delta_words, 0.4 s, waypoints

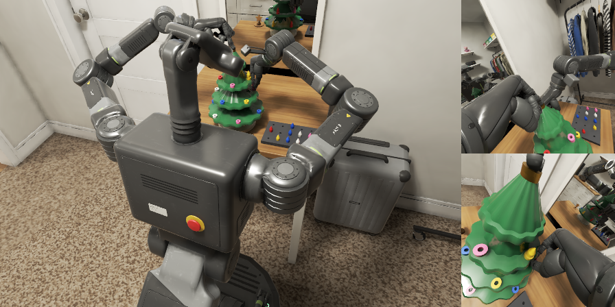R 46 635 1004, -17 98 -3, -26 -2 97, 1, tips 15 34 124, 16 56 126, 6 45 63, -10 43 56, -22 42 51. L -31 478 983, 57 81 -15, -78 48 -40, 0, tips 21 -44 80, 17 -51 125, 6 -44 74, -10 -40 66, -22 -39 60. Base. Camera 1596, -5 70 71, 100 7 0

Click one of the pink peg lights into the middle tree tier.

R down 3 tipaway 0 close 1t502514495i502487494m500500500r500500500l500500500 L right 1 down 7 tipleft 1t499500500i499500499m500500500r500500500l500500500 B500500500
